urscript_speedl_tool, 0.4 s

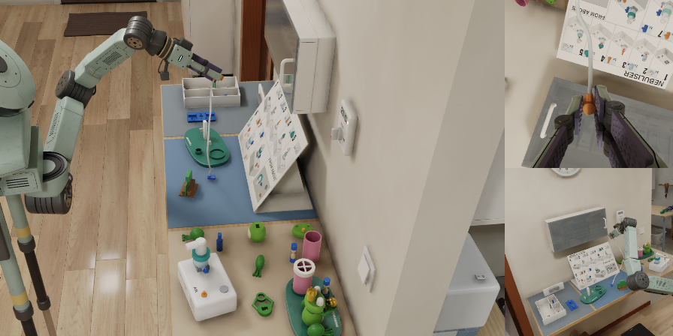R -77 901 1578, 84 54 8, -25 25 94, 13. Base. Camera 1333, 2 62 79, 100 -4 0

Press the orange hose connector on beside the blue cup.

speedl(in_tool([-0.033, -0.086, -0.088, 0.13, -0.17, 0.01]), a=5)
rq_move(254)
set_base([0.000, 0.000, 0.000])
